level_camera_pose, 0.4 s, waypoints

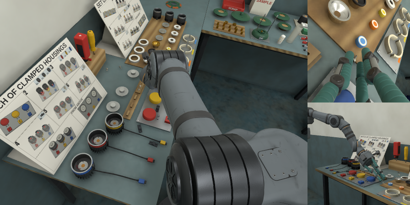R 104 684 760, 20 58 79, 15 -81 57, 19. Base. Camera 1521, 8 78 62, 99 -10 0
R526671440520558579515419557019 B500500500

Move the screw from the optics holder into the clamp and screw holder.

R527675442520559578515419557019
